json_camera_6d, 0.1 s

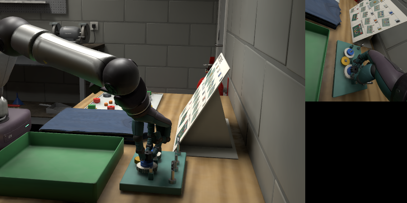R -13 126 907, -2 97 24, 59 -18 79, 20, tips 15 28 125, 24 63 126, 6 64 126, -10 40 66, -21 39 59. Base. Camera 412, 2 -97 -24
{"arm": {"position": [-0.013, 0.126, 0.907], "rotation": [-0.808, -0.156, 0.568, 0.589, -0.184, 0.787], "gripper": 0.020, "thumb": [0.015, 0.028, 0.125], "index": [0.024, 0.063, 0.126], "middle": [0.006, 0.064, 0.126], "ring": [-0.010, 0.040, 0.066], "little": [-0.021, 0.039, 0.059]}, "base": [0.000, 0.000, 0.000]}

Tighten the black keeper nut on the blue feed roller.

{"arm": {"position": [-0.014, 0.126, 0.906], "rotation": [-0.608, -0.194, 0.770, 0.794, -0.130, 0.594], "gripper": 0.003, "thumb": [0.016, 0.044, 0.121], "index": [0.023, 0.058, 0.124], "middle": [0.006, 0.060, 0.124], "ring": [-0.010, 0.040, 0.063], "little": [-0.021, 0.039, 0.057]}, "base": [0.000, 0.000, 0.000]}
